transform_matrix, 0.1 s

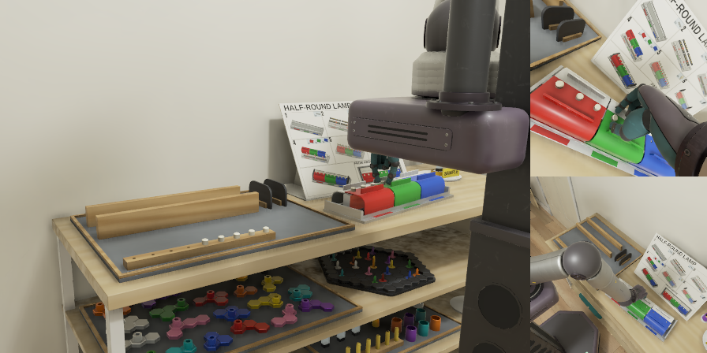R 454 -273 77, 0 0 -100, 99 11 0, 9, tips 15 30 124, 15 64 126, 7 44 72, -10 41 65, -22 39 59. Base. Camera -440 708 369, 81 -54 -22, -55 -83 1
matrix: -0.105 0.994 0.000 0.454 0.994 0.105 0.002 -0.273 0.002 0.000 -1.000 0.077; gripper: 0.009; thumb: 0.015 0.030 0.124; index: 0.015 0.064 0.126; middle: 0.007 0.044 0.072; ring: -0.010 0.041 0.065; little: -0.022 0.039 0.059
base: 0.000 0.000 0.000

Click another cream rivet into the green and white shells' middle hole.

matrix: -0.105 0.994 0.000 0.453 0.994 0.105 0.002 -0.272 0.002 0.000 -1.000 0.081; gripper: 0.010; thumb: 0.015 0.029 0.124; ring: -0.010 0.040 0.065; little: -0.021 0.039 0.059
